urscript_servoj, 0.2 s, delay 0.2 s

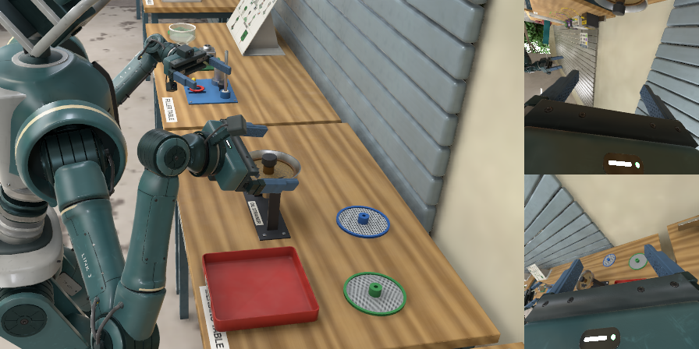R joints 5 49 56 144 -101 89 34, 356 -364 430, 94 20 -29, 9 -93 -35, 110. L joints 12 32 22 111 -73 80 -51, 445 253 316, 43 -90 -9, 90 42 8, 110. Torso joints 406. Base. Camera -26 -1187 941, 35 78 -52, 93 -37 6
servoj([0.0831, 0.8527, 0.9796, 2.5106, -1.7601, 1.5470, 0.6000]) # right
rq_move(0) # right
servoj([0.2082, 0.5531, 0.3752, 1.9423, -1.2813, 1.3983, -0.8959]) # left
rq_move(0) # left
set_torso([0.406])
set_base([0.000, 0.000, 0.0000])

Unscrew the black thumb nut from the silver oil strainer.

servoj([0.0824, 0.8509, 0.9805, 2.5108, -1.7597, 1.5468, 0.5985]) # right
servoj([0.4683, 0.4850, 0.0249, 1.8026, -1.3782, 1.4673, -1.2712]) # left
